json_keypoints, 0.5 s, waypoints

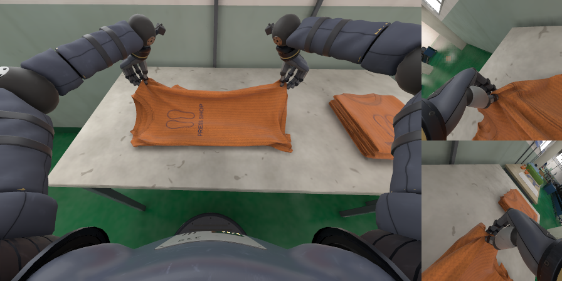R 661 -312 145, 0 0 -100, 29 -96 0, 1, tips 16 37 125, 21 52 126, 4 53 126, -13 47 122, -28 49 109. L 675 288 145, 0 0 -100, -42 -91 0, 0, tips 16 -39 125, 22 -53 126, 4 -49 126, -13 -47 122, -28 -49 110. Base. Head 0 55. Camera 123 0 492, 57 0 -82, 0 -100 0
{"right": {"points": [661.1, -312.2, 264.8, 657.5, -302.0, 144.8, 663.6, -321.9, 144.8], "thumb": [15.8, 36.7, 125.0], "index": [21.2, 52.4, 126.2], "middle": [3.7, 52.7, 126.1], "ring": [-12.7, 46.9, 122.0], "little": [-27.7, 49.2, 108.9]}, "left": {"points": [674.7, 287.8, 265.1, 670.8, 278.9, 145.1, 679.2, 297.1, 145.2], "thumb": [16.3, -38.9, 124.7], "index": [22.4, -52.9, 126.3], "middle": [4.1, -48.7, 126.2], "ring": [-12.7, -47.4, 121.8], "little": [-27.9, -49.1, 109.6]}, "base": [0.0, 0.0, 0.000], "head": [0.001, 0.961]}

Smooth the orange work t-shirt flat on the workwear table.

{"right": {"points": [637.5, -320.3, 300.2, 634.4, -310.7, 180.2, 640.9, -329.6, 180.2], "thumb": [16.6, 57.3, 117.1], "index": [19.9, 39.8, 121.7], "middle": [4.4, 45.3, 122.4], "ring": [-12.7, 47.7, 121.9], "little": [-27.7, 49.1, 108.9]}, "left": {"points": [651.5, 296.7, 300.1, 647.8, 287.4, 180.1, 656.5, 305.4, 180.1], "thumb": [16.7, -58.5, 117.0], "index": [20.3, -40.2, 121.4], "middle": [4.5, -42.2, 122.8], "ring": [-12.7, -47.6, 121.8], "little": [-27.8, -49.0, 109.6]}, "head": [-0.001, 0.960]}
